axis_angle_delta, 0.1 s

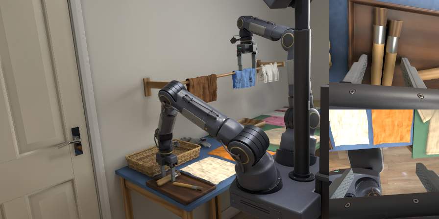R 378 -288 513, 0 0 -100, 0 -100 0, 110. L 546 171 22, 0 0 -100, -100 -4 0, 58. Base. Camera -471 996 631, 75 -63 -20, -65 -76 -9

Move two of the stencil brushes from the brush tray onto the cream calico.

right position: 0.0 0.0 0.0; rotation: -0.12 -0.99 -0.01 0.1
left position: 0.0 0.0 0.0; gripper: 5.5
base: 0.0 0.0 0.0
